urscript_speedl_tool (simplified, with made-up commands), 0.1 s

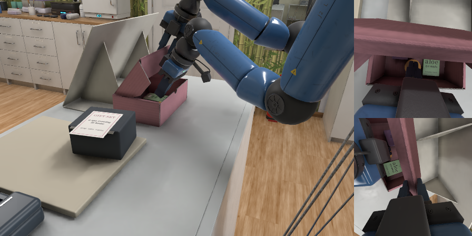R -34 211 909, -43 88 18, -82 -47 32, 24. L -43 314 819, -46 86 23, 44 0 90, 0. Base. Camera 381, 1 44 90, 100 -3 0

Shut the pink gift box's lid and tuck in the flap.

right: speedl(in_tool([0.000, 0.000, 0.000, 0.00, 0.00, 0.00]), a=5)
right: rq_move(193)
left: speedl(in_tool([0.004, -0.028, -0.148, 0.00, 0.00, 0.00]), a=5)
left: rq_move(241)
set_base([0.000, 0.000, 0.00])
